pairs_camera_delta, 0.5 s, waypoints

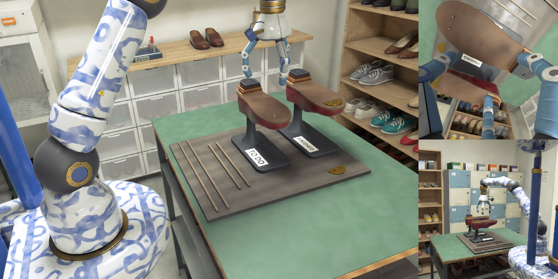R 159 -174 887, 7 86 51, -32 -46 83, 100, tips 0 -60 147, 49 28 147, -50 29 148. Base. Camera 566, -7 -86 -50

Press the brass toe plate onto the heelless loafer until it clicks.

position x=+91 y=+68 z=-91 rotation rx=-0.2 ry=+1.3 rz=+1.1 grip=+16 thumb thumb_x=+0 thumb_y=-6 thumb_z=-1 index index_x=+8 index_y=+5 index_z=+0 middle middle_x=-8 middle_y=+4 middle_z=-1 | base forward=+0 left=+0 turn_left=+0.0
